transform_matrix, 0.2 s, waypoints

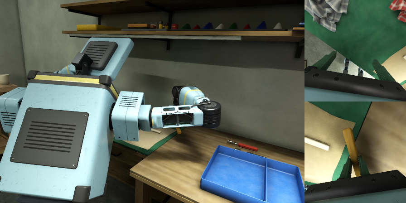R 382 -469 72, 0 -1 -100, 16 -99 1, 21. L 476 81 169, 0 0 -100, 0 -100 0, 110. Base. Camera -710 -414 513, 96 9 -27, 11 -99 5
right matrix: 0.987 0.159 -0.002 0.382 0.159 -0.987 -0.010 -0.469 -0.004 0.009 -1.000 0.072; gripper: 0.021
left matrix: 1.000 0.001 0.000 0.476 0.001 -1.000 0.000 0.081 0.000 0.000 -1.000 0.169; gripper: 0.110
base: 0.000 0.000 0.000

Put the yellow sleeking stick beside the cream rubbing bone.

right matrix: 0.958 0.286 -0.009 0.386 0.286 -0.958 -0.008 -0.446 -0.011 0.005 -1.000 0.071; gripper: 0.009
